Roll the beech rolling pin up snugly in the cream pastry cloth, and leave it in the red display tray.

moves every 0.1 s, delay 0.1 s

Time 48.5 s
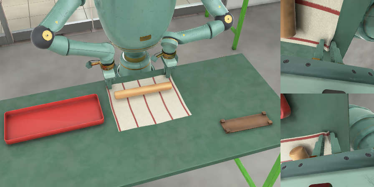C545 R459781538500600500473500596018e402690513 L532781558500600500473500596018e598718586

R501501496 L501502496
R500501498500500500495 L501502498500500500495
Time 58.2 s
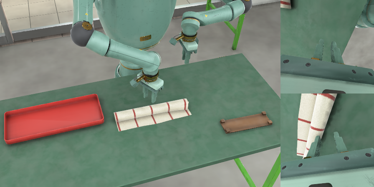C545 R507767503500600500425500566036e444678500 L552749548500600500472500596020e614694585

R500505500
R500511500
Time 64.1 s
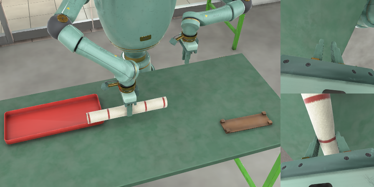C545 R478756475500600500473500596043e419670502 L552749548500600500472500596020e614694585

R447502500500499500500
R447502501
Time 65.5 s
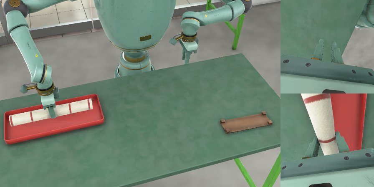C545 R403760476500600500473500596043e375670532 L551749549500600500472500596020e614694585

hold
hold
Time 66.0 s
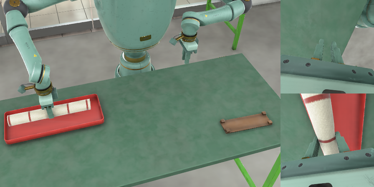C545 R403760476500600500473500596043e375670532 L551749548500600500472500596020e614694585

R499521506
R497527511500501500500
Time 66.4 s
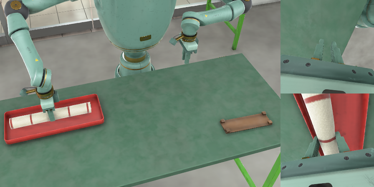C545 R402768478500600500473500596043e376672531 L552749548500600500472500596020e614694585

R496515517
R496511514
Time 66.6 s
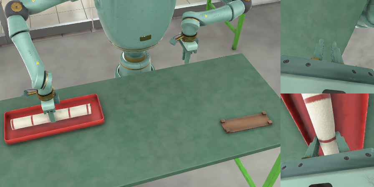C545 R401773482500600500473500596043e376673532 L551749548500600500472500596020e614694585

R497510510
R498508507
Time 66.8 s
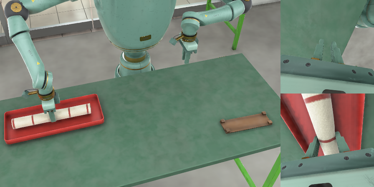C545 R400776485500600500473500596043e375673533 L551749548500600500472500596020e614694585

R499505505
R499505504
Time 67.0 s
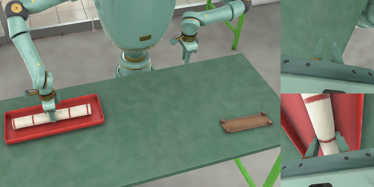C545 R400777486500600499473501596043e375674533 L552749549500600500472500596020e614694585

hold
hold
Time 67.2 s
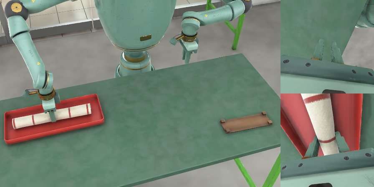C545 R400777486500600499473501596043e375674533 L552749549500600500472500596020e614694585

R499503503501500500527
R499499503
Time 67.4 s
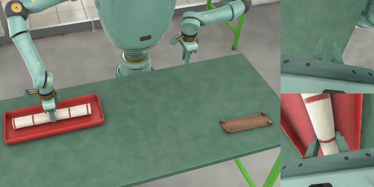C545 R400777486500600499473501596046e375674533 L552749549500600500472500596020e614694585

R499496501
R500493500
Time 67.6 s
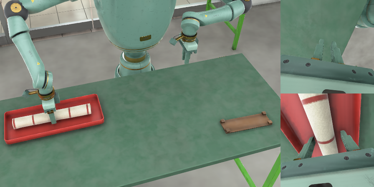C545 R400777487500600500473500596070e374674534 L551749548500600500472500596020e614694585

R500483500
R500471500
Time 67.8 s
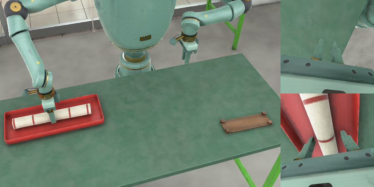C545 R400774487500600500473500596070e373673536 L552749548500600500472500596020e614694585

R500461501
R500455501
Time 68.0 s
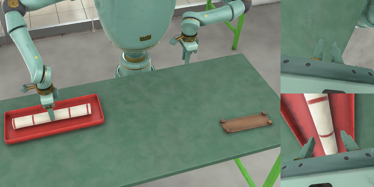C545 R400766487500600500473500596070e370671540 L551749548500600500472500596020e614694585

R500452500
R500452500
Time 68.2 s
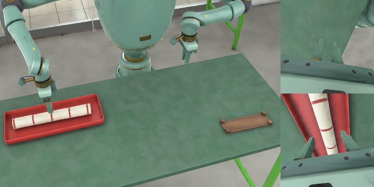C545 R400758487500600499473501596070e369670542 L552749549500600500472500596020e614694585

R500456501
R500462501
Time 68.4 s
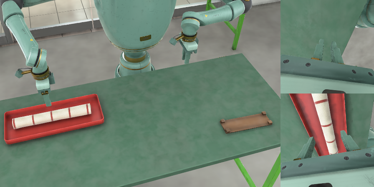C545 R400747487500600499473501596070e367669546 L552749548500600500472500596020e614694585

R500478500
R500493500
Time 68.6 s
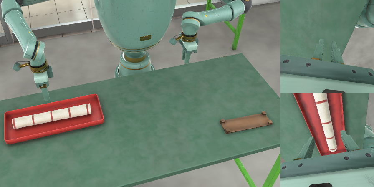C545 R400740487500600499473501596070e366669549 L552749549500600500472500596020e614694585

hold
hold
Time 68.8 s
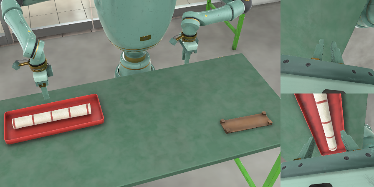C545 R400740487500600500473500596070e366669549 L552749548500600500472500596020e614694585

hold
hold
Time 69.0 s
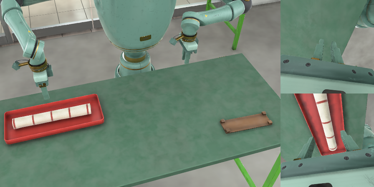C545 R400740487500600500473500596070e366669549 L551749549500600500472500596020e614694585

hold
hold
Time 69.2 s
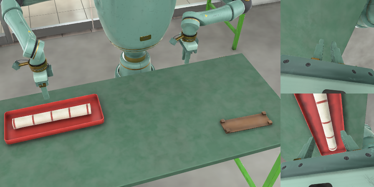C545 R400740487500600500473500596070e366669549 L552749549500600500472500596020e614694585

hold
hold
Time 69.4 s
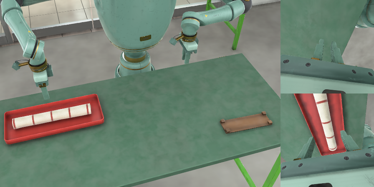C545 R400740487500600500473500596070e366669549 L552749548500600500472500596020e614694585

hold
hold
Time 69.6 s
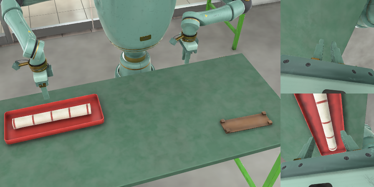C545 R400740487500600500473500596070e366669549 L552749549500600500472500596020e614694585

done
